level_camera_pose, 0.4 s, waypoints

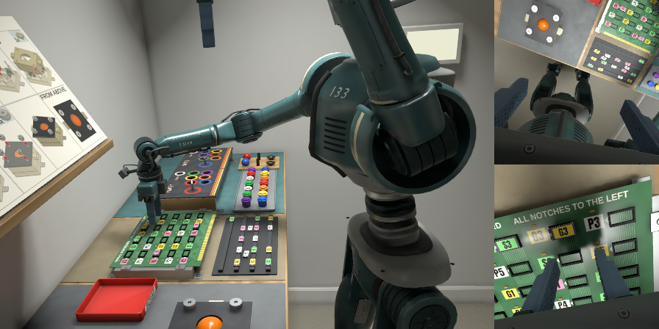R -310 554 1135, -2 100 0, 8 0 100, 43. L -74 44 827, 0 100 0, -7 0 100, 110. Base. Camera 1482, -2 34 94, 100 7 0
R423638534498600500508500600043 L481511457500600500493500600110 B500500500

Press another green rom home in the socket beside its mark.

R461638542499600500507501600043 L482511457
